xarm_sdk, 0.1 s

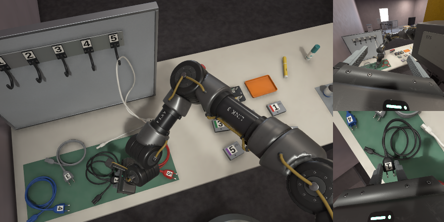R 469 -493 64, 44 -19 -88, -38 -93 1, 33. L 422 51 583, -34 -94 -7, -89 34 -31, 110. Camera 410 -260 1042, -18 -41 -89, -95 30 5
right.set_servo_cartesian([468.8, -493.0, 64.1, 179.5, -28.5, -21.9])
right.set_gripper_position(256)
left.set_servo_cartesian([422.0, 51.5, 582.7, -102.6, -71.4, 172.0])
left.set_gripper_position(850)

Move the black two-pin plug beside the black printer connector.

right.set_servo_cartesian([469.8, -483.7, 62.2, 179.9, -28.7, -12.6])
right.set_gripper_position(2)
left.set_servo_cartesian([422.0, 51.5, 582.7, -102.6, -71.4, 172.1])
